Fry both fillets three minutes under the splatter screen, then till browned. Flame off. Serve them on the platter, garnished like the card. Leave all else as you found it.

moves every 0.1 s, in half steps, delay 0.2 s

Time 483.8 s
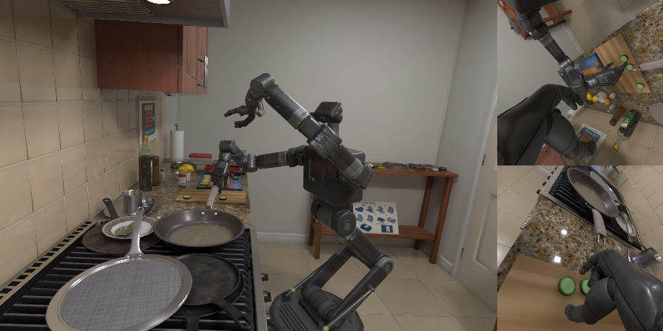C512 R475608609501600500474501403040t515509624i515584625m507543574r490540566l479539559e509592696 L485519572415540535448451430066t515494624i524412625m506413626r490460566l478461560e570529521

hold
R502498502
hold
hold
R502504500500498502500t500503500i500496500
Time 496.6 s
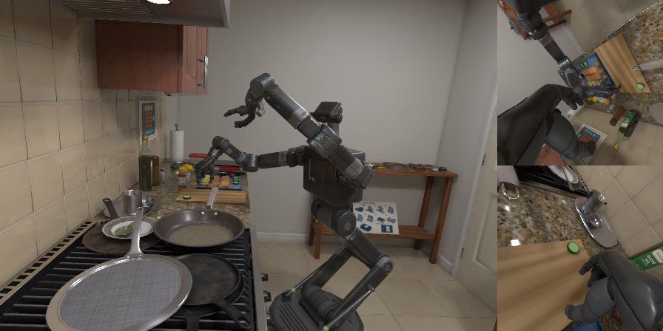C512 R448605628501600499423500437040t515509624i515584625m507544574r490540566l479539559e510592699 L485519572415540535448451430066t515494624i524412625m506413626r490460566l478461560e570529521

R435512409500518502500
R453532434501512504500
R474548466501506504500
R491542491
R498518500
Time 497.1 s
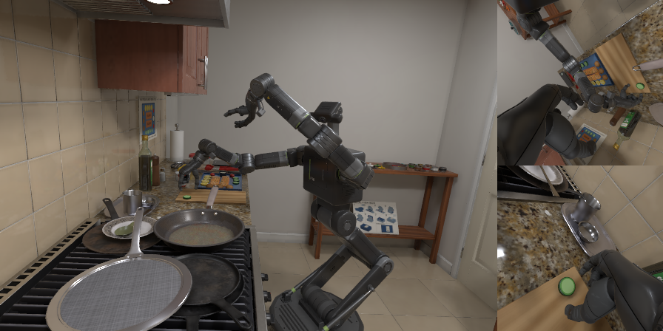C512 R433608605501600500414501449040t515509624i515584625m507544574r490540566l478539560e503587672 L485519572415540535448451430066t515494624i524412625m506413626r490460566l478461560e570529521

hold
hold
hold
hold
hold
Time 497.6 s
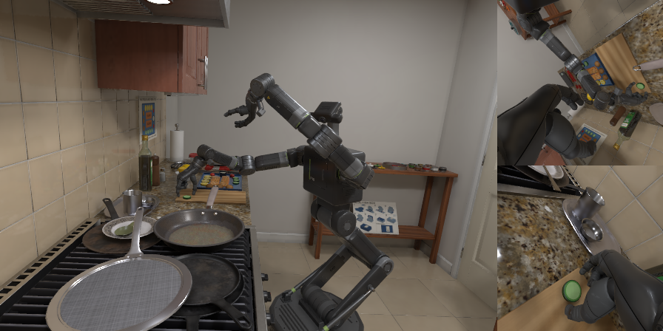C512 R431613604500600500414500449040t515509624i515584625m507544574r490540566l478539560e504589671 L485519572415540535448451430066t515494624i524412625m506413626r490460566l478461560e570529521

hold
R502498502
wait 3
R502504502500502500500t500505500i500494500
R502510502t500511500i500489500
R502510502t500511500i500488500
R502506502t500510500i500495500
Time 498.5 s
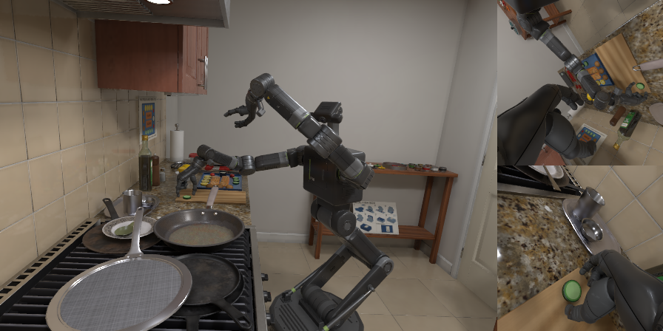C512 R431614604500600500414500450038t515510624i515583625m507544574r490540566l478539560e504589671 L485519572415540535448451430066t515494624i524412625m506413626r490460566l478461560e570529521

R502502500t500502500i500496500
R502502500t500498500i500499500
Rt501501499i501494499m500500499r500500499l501500499
Rt501507498i502491498m500500497r500500497l501500497
Rt501507499
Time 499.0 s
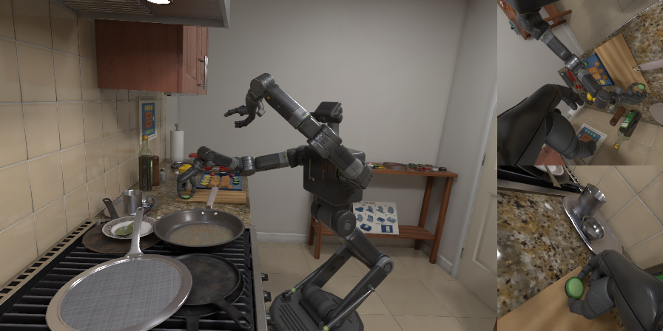C512 R431616604500600500413500450023t515519624i515572625m507544574r490540566l478539560e504590671 L485519572415540535448451430066t515494624i524412625m506413626r490460566l478461560e570529521

R502500500t500508499i501492499m500500497r500500497l501501497
Rm500500497r500500497l501501497
R504496501m500500497
R505470503m500500497r500500497l500500498e494478503
R512442512500498498500t501508499i501491498m500500497l500500498
R532432537500492500500m500500497r500501497l500500498
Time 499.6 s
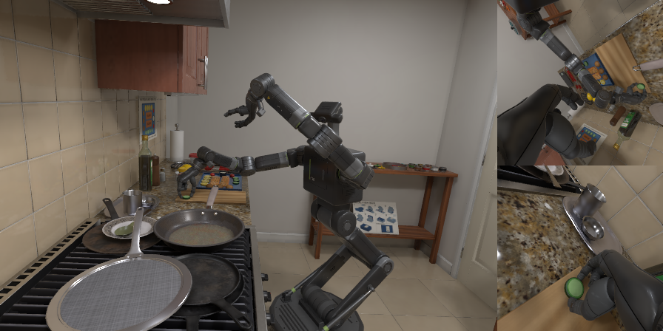C512 R431616604500600500413500450021t515521624i516570625m507544569r490540562l479540555e504590671 L485519572415540535448451430066t515494624i524412625m506413626r490460566l478461560e570529521

R559452566500484500500
R576476585500480500500m500500497r500501498l500501498
R581490593500480498500
R584496594502478498500i500492499m500501498r500501498
R583498592502478498500
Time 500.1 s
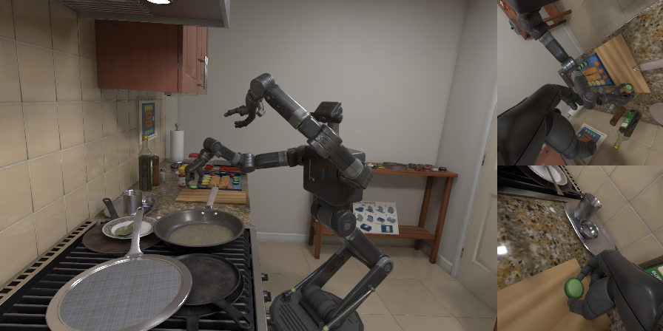C512 R440605615500600500418500443021t515521624i516569625m507544565r490541558l479540552e505589685 L485519572415540535448451430066t515494624i524412625m506413626r490460566l478461560e570529521

R583498592500478500500
R583498592500478498500r500501499l500501500
R583496592500478498500
R581496593500478498500e574476608
R583498592500478500500
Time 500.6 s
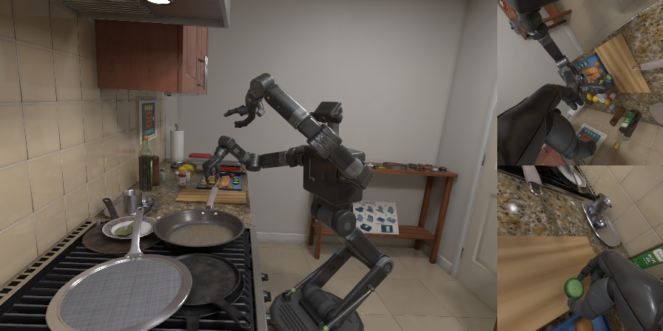C512 R460605637500600500429500429021t515521624i515569626m507545563r490542556l478541551e516593712 L485519572415540535448451430066t515494624i524412625m506413626r490460566l478461560e570529521

R584498594500478500500t500507499i501493498
R583500592500478498500m500500501r500500501
R578508587500480498500
R561532565500484498500t501508499
R539556540500490500500r499500500
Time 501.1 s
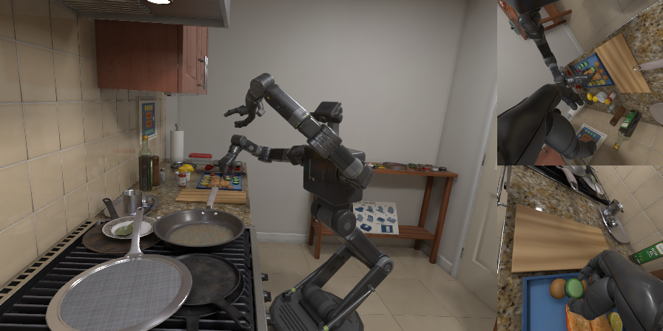C512 R480605660500600500443500418021t515521624i515569625m507545563r490543556l478542551e538582738 L485519572415540535448451430066t515494624i524412625m506413626r490460566l478461560e570529521

R519558517m500500499
R507544505i501492499r500501499
R500522500t500508499
hold
hold
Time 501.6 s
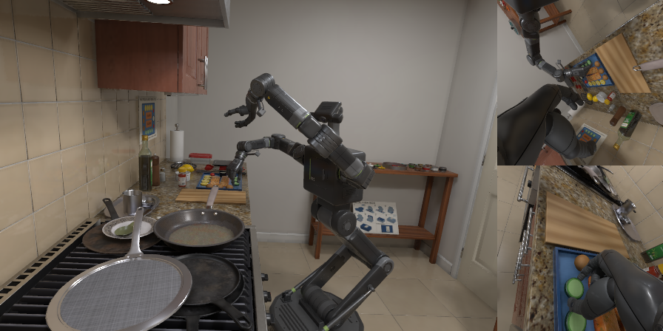C512 R489616670500600500450500414021t515521624i515569625m507545563r490543556l478542551e553563747 L485519572415540535448451430066t515494624i524412625m506413626r490460566l478461560e570529521

hold
Rt500507499i501493499
Rt500503499i501497499
R502500500502500500500t501500500i500500499
Rt500499500i500501500
R502498498t500499500i500502500
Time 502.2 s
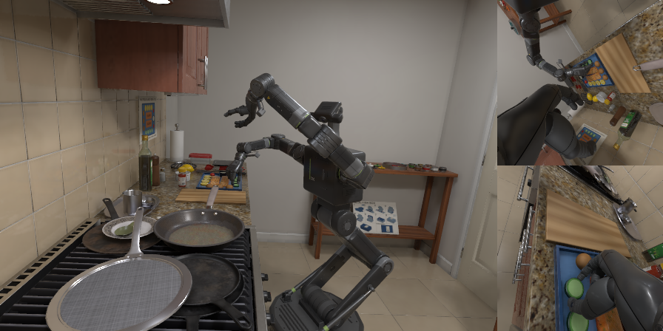C512 R489617670500600500450500414021t515520624i515569625m507545563r490543556l478542551e553563747 L485519572415540535448451430066t515494624i524412625m506413626r490460566l478461560e570529521

R502478498t500498500i500502501
R502446498t500498500i500503500
R508412499t500492500i500510500m500499504r500498503l501498502
R524396498t500488500i500514500m500499506r500499503l501498503
R546396497t500484500i500517500m500500506r500498506l501498506e521478505
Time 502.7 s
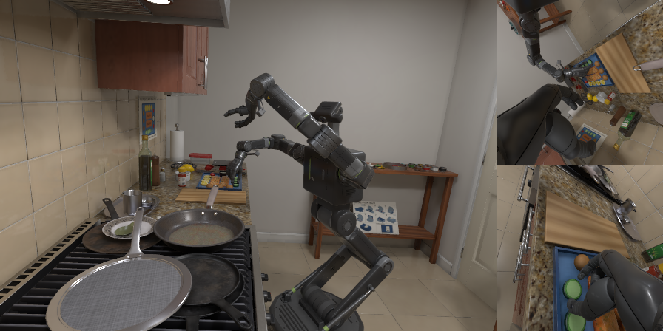C512 R489613670500600500450500414026t515518624i515572626m507545563r490543556l478542551e553563747 L485519572415540535448451430066t515494624i524412625m506413626r490460566l478461560e570529521

R568404497t500489500i500512500m499500506e542460510
R583416499t500495500m499500505l500499503
R589424500m500499504r500500502l500500502
R583434499r500500502l500500502
R564450498r500500502
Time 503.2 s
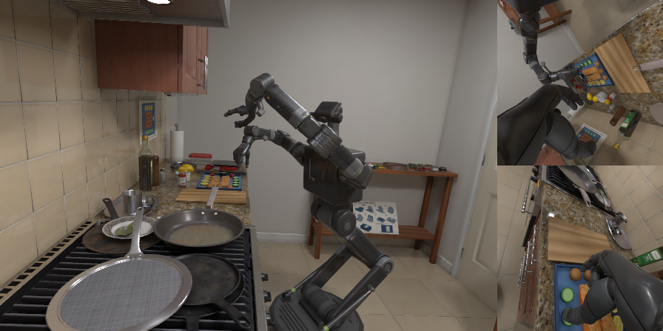C512 R500590670500600501450500414052t515501624i515592626m506544572r490541563l479539557e561556748 L485519572415540535448451430066t515494624i524412625m506413626r490460566l478461560e570529521

R540468498m500500501r500500502
hold
Rr500499501
R500498498
R502498498
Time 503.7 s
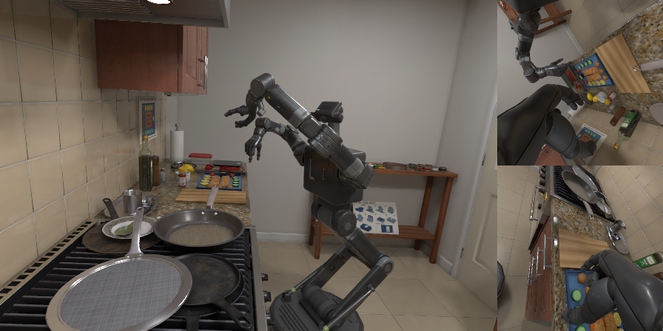C512 R514579670500600500450500414051t515501625i515592626m506543574r490541565l479539559e572550749 L485519572415540535448451430066t515494624i524412625m506413626r490460566l478461560e570529521

hold
hold
hold
hold
hold
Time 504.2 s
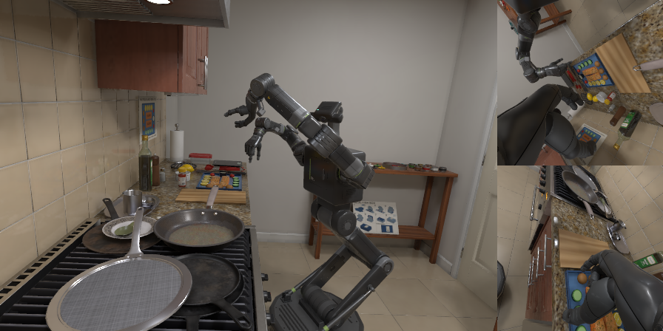C512 R514580670500600500450500414051t515501625i515592626m506543574r490540566l479539559e571550749 L485519572415540535448451430066t515494624i524412625m506413626r490460566l478461560e570529521

hold
hold
hold
hold
hold
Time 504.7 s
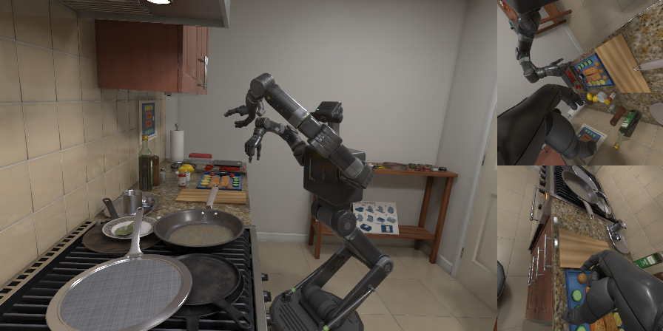C512 R514580670500600500450500414051t515501625i515592626m506543574r490540566l479539559e571550749 L485519572415540535448451430066t515494624i524412625m506413626r490460566l478461560e570529521

done
